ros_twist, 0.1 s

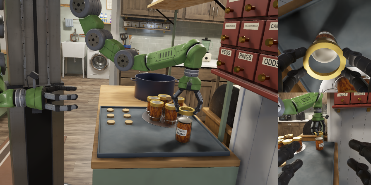R 443 32 236, 31 95 0, 95 -31 0, 81, tips 18 -48 146, 18 48 146, -18 48 146, -18 -49 147. L 543 498 158, -1 0 -100, -77 -64 0, 57, tips 19 36 146, 18 -37 146, -18 -36 146, -18 35 146. Base. Camera 1211 -228 485, -79 55 -27, 56 83 7

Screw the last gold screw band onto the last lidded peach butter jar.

right_twist: {linear: {x: 0.000, y: 0.000, z: 0.000}, angular: {x: 0.00, y: 0.00, z: 0.00}}
right_gripper: {position: 0.081}
right_thumb: {thumb_x: 0.000, thumb_y: 0.000, thumb_z: 0.000}
right_index: {index_x: 0.000, index_y: 0.000, index_z: 0.000}
right_middle: {middle_x: 0.000, middle_y: 0.000, middle_z: 0.000}
right_ring: {ring_x: 0.000, ring_y: 0.000, ring_z: 0.000}
left_twist: {linear: {x: 0.001, y: 0.001, z: -0.051}, angular: {x: 0.00, y: -0.04, z: 0.03}}
left_gripper: {position: 0.042}
left_thumb: {thumb_x: 0.000, thumb_y: 0.000, thumb_z: 0.000}
left_index: {index_x: 0.000, index_y: 0.000, index_z: 0.000}
left_middle: {middle_x: 0.000, middle_y: 0.000, middle_z: 0.000}
left_ring: {ring_x: 0.000, ring_y: 0.000, ring_z: 0.000}
cmd_vel: {linear: {x: 0.000, y: 0.000}, angular: {z: 0.00}}
